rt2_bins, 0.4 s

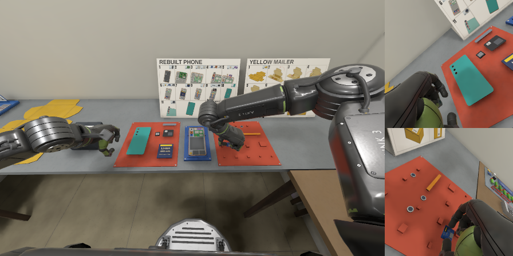R 433 -149 30, 0 -2 -100, 5 -100 2, 11, tips 17 27 107, 18 63 108, 6 44 71, -10 40 64, -21 40 58. L 384 309 76, 0 0 -100, -100 -4 0, 18, tips 17 -24 107, 17 -70 107, 7 -43 74, -10 -41 66, -21 -39 60. Base. Camera 102 3 487, 69 2 -73, 3 -100 0

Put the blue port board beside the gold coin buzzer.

0 111 214 124 128 128 129 229 128 128 128 128 128 128 128 128 128 128 128 128 128 128 128 128 128 128 128 128 128 207 128 128 128 128 128 128 128 128 128 128 128 128 128 128 128 128 128 128
